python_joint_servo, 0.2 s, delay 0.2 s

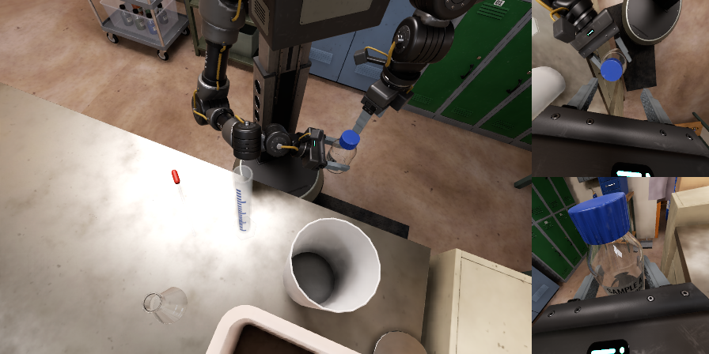R joints -1 16 -4 121 -66 -16 -145, 387 -66 92, 42 87 -28, 90 -43 0, 68. L joints 113 -4 -101 103 -69 19 -143, 385 -46 245, 1 -5 -100, -31 95 -5, 76. Torso joints 860. Camera 662 -470 753, -40 23 -89, 39 92 6
right.servo_j([-0.021, 0.275, -0.074, 2.111, -1.150, -0.281, -2.533])
right.gripper.move(0.068)
left.servo_j([1.964, -0.070, -1.756, 1.801, -1.212, 0.337, -2.490])
left.gripper.move(0.076)
torso.move(0.860)

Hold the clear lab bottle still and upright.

right.servo_j([0.029, 0.238, -0.132, 2.046, -1.167, -0.284, -2.561])
right.gripper.move(0.058)
left.servo_j([1.985, -0.113, -1.815, 1.769, -1.185, 0.372, -2.542])
